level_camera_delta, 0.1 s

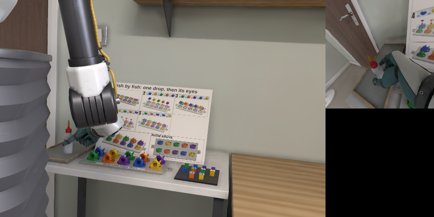R -323 282 1059, -82 56 4, 5 0 100, 29, tips 15 16 125, 15 77 126, 6 44 74, -10 41 66, -21 39 60. Base. Camera 336, 1 13 99, 100 -6 0

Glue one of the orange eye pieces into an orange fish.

R502495500500500500501t500500500m501500499r500500500l500500500 B500500500
